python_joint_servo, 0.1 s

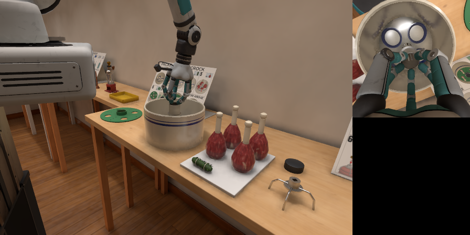R joints -33 42 104 17 39 -19, 460 315 1035, -16 12 -98, 78 62 -5, 34, tips 0 -25 147, 24 -8 146, 15 19 147, -15 20 147, -23 -8 146. Torso joints 891. Base. Camera 170 -446 1269, 34 87 -36, 93 -36 2
arm.servo_j([-0.574, 0.727, 1.822, 0.297, 0.682, -0.333])
arm.gripper.move(0.034)
arm.move_thumb(0.000, -0.025, 0.147)
arm.move_index(0.024, -0.008, 0.146)
arm.move_middle(0.015, 0.019, 0.147)
arm.move_ring(-0.015, 0.020, 0.147)
arm.move_little(-0.023, -0.008, 0.146)
torso.move(0.891)
base.move(0.000, 0.000, 0.000)

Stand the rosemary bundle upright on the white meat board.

arm.gripper.move(0.051)
arm.move_thumb(0.000, -0.035, 0.147)
arm.move_index(0.033, -0.011, 0.146)
arm.move_middle(0.020, 0.028, 0.147)
arm.move_ring(-0.020, 0.028, 0.147)
arm.move_little(-0.034, -0.011, 0.146)
